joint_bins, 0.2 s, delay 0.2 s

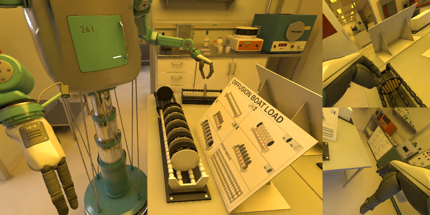R joints 85 56 -113 106 36 -48 79, 487 -274 213, 0 0 -100, 100 0 0, 96, tips 15 -12 123, 21 106 124, 4 106 125. L joints -47 24 50 106 57 -41 14, 189 590 161, 28 -16 -95, -68 -73 -8, 7, tips 15 -36 125, 21 -58 125, 4 -58 125. Torso joints 519. Base. Camera 787 -267 517, -66 56 -50, 64 77 1

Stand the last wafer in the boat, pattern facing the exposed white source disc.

128 128 128 128 128 128 128 255 128 128 128 128 128 128 128 128 128 129 128 127 126 128 129 127 19 128 128 128 128 128 128 128 128 128 128 128 128 128
